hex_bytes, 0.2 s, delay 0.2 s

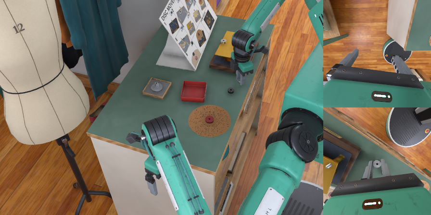R 236 1176 1217, 1 100 0, 33 0 -94, 23. L -73 985 633, 0 100 0, 57 0 82, 110. Base. Camera 1209, -6 73 68, 100 9 0

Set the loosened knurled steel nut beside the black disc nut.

8047FF831800800800FFF800800800800800800000800800800
